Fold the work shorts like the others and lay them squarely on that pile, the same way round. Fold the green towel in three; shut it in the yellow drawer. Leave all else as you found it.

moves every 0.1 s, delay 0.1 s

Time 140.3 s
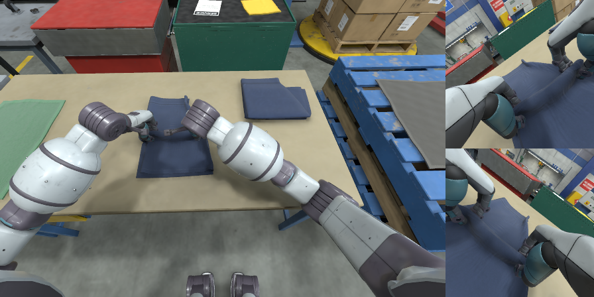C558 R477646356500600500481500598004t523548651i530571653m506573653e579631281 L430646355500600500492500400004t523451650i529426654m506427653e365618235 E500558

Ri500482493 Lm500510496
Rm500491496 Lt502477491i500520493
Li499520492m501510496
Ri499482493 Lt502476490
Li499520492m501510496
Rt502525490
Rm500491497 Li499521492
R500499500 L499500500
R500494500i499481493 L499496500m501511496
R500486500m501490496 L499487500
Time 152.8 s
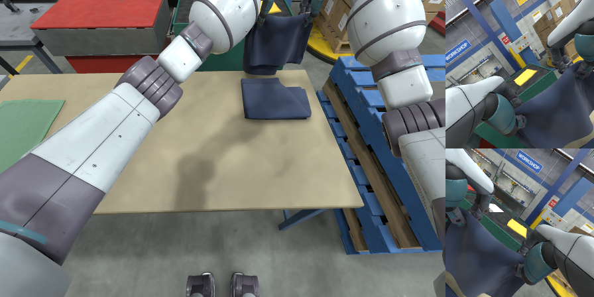C558 R586583451499596527482473595003t523547652i531571654m506571654e614580309 L539583450499596527493527404003t524452651i531428654m506430654e461569330 E500558

R501516498502500500500 L500516498502500500500
R501516493502500500500 L500515493503500500500
R501516489503500500500 L500516489503500500500
R500516486503500500500 L500515486
R500515484503500500500 L500515485502500500500
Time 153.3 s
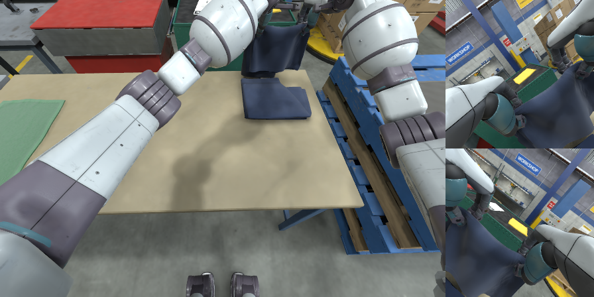C558 R586591448499595531482470594003t523547652i531571654m506571654e617587303 L539591447499595530493530405003t524452651i531428654m506430654e457577327 E500558

R500515484 L500515485502500500500
R501514484502500500500e513511483 L500514485503500500500e488516494
R501512485502500500500 L500512485e488513494
R501512485503499500500 L500513485502500500500
R500513484 L501513484502500500500
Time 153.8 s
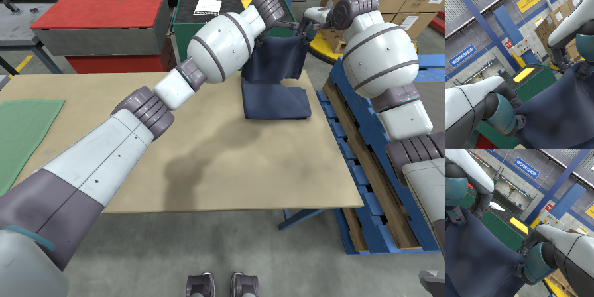C558 R587598441500594535482466592003t523548652i531571654m506571654e623593294 L539599439499594534492534406003t524452651i531428654m506430654e452586324 E500558

R500513484502500500500 L500512484502500500500
R500511485503500500500 L499512485502500500500
R501512485 L499511485502500500500
R500512484502500501500 L500513484503500501500
R500512484503500501500 L501512484503500501500
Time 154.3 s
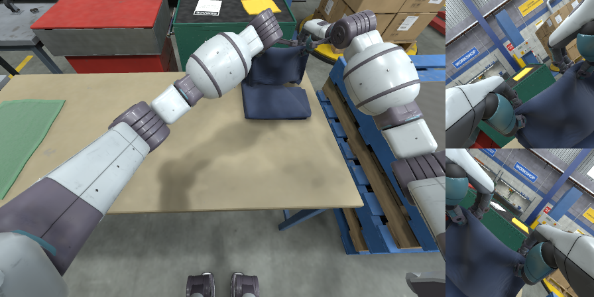C558 R587605433499592538482462591003t523548652i531571654m505571655e627600285 L539605431499592539492538408003t524452651i531428654m506430654e448594320 E500558

R501513484503500500500 L500513485503500500500
R501512485503500500500 L500511485
R500512485502500500500 L500512484502500500500e491511493
R500512485503500500500 L501512485503500500500
R501512485 L500512486503500500500
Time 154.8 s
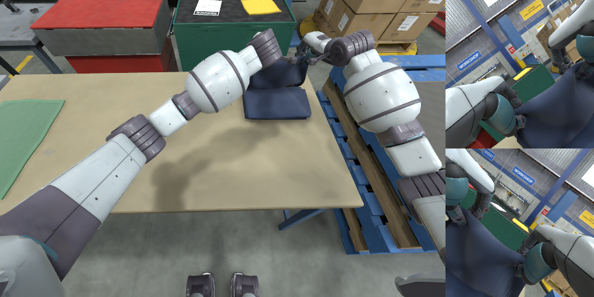C558 R587611425499590543482457589003t523548652i531571654m505571655e630605275 L540611424499590543492543410003t524452651i531428654m506430654e443600315 E500558

R501511486502500500500 L501511487502500500500
R501509488502500500500 L500508488502500501500
R500508490502500500500 L500508490502500501500
R500507492502500500500 L500507492
R500504494 L500505494501500500500
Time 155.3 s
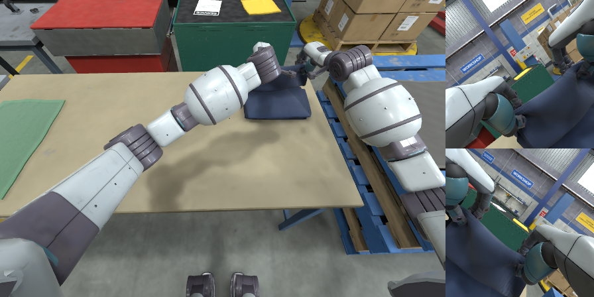C558 R587615420499589546482454587003t523548652i531571654m505571655e632609268 L540615418499589546492546412003t524452651i531428654m506430654e441605312 E500558

R501504496 L500503496
L500503497
R500501499
hold
hold
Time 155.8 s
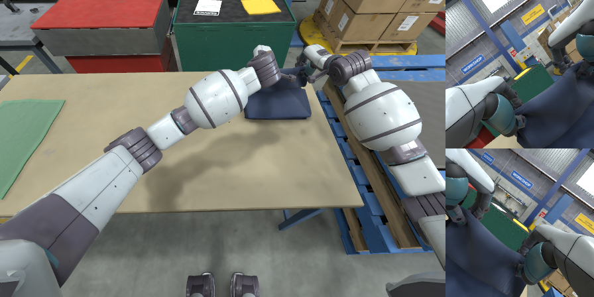C558 R587616418499588547482454587003t523548652i531571654m505571655e632609267 L540616417499588547492546412003t524452651i531428654m506430654e441606311 E500558

hold
R500500499 L500501499
R500502497501500500500 L500502497501500500500
R500504494 L500504494
R500507490502500500500 L500506491502500500500
R501509487503500500500 L500509488503500500500e494507493
R501512485503500500500i498478491 L500512485503500500500e493509491
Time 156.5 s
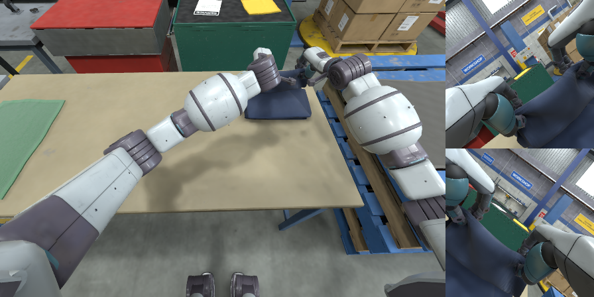C558 R587618416499588548482452586003t523548652i531571654m505571655e633612262 L540618414499588548492548413003t524452651i531428654m506430654e440609309 E500558

R501512484503500500500 L500512484503500500500e493511490
R501513483503500500500 L501513482503500500500e494512489
R501514482503500500500t502528488 L500513482503500500500
R501512482504500500500m501488495 L500512482503500500500
R501513482503500500500 L500512482503499500500
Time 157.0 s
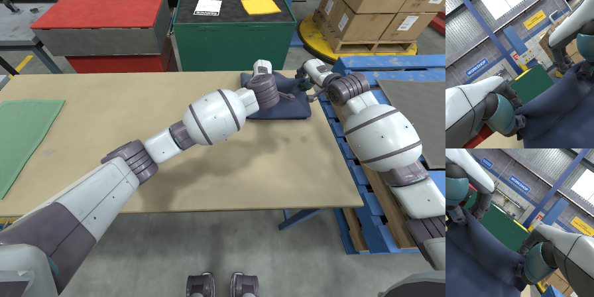C558 R587624407499585553482448583003t523548652i531571655m505571655e634616251 L540625406499585553492553415002t524452651i531428654m506430654e436615303 E500558

R500513482503500500500 L500513482503499500500
R501512482503500500500 L500512482504500501500
R500512481503500500500 L500512482504500501500e494509490
R501511481504500500500 L501511481503500500500e494508490
R501511481504500500500 L501511481503500500500t501473489e495509490
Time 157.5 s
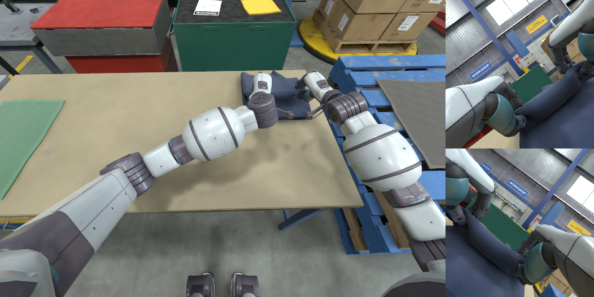C558 R588630398499582558482443580003t523548652i531571655m506571655e633621239 L540630397498581558492558419002t524452651i531428654m506430654e434620297 E500558

R501511481503500500500 L500511482503500500500
R500510482503500500500 L500510482503500500500
R500508485 L500507485503500500500i498522491
R500507488502500500500 L500507487m500511495
R501505492 L501504492
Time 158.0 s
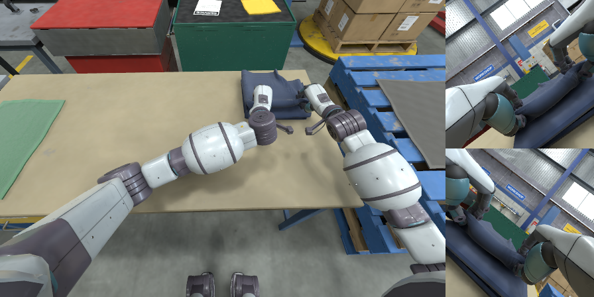C558 R588635390499579562482439577003t523548652i531571655m506571655e632625229 L540635389499578562492562422002t524451652i532428655m506430654e432625292 E500558

R501504495501500500500 L501503495501500500500t501473488
R501501498 Li497522491
L500501499
hold
Lt502472488
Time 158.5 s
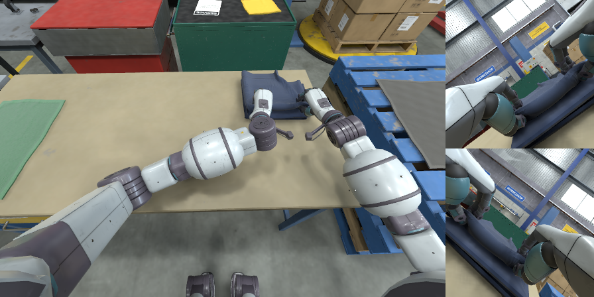C558 R588636388499578563482438576003t524548652i531572655m506571655e631626227 L541636387499578563492563423002t523452652i530428655m505431654e432626291 E500558

hold
hold
Li499523491
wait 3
R500500499 L499500498t502471487m501510495
R500500497501500500500 L499500497
R500500496 L499501496501499501500
R500500494502500500500 L499501495502499501500
R500500494502500500500 L500501494502500500500e497500498
